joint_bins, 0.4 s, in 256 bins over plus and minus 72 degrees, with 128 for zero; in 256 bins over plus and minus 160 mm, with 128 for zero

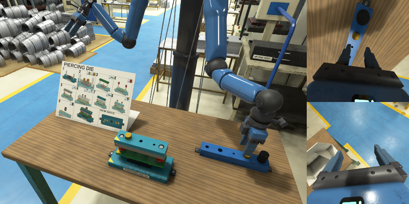R joints 59 9 132 32 -103 152, 403 -530 353, 70 -16 -69, -22 -97 0, 94. L joints 54 17 85 0 -103 -113, 351 583 106, 0 -1 -100, 86 51 -1, 42. Torso joints 832. Base. Camera 960 608 650, -63 -52 -57, -65 76 3

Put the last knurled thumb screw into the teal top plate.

128 128 128 128 128 128 255 133 129 124 128 131 132 113 128 128 128 128
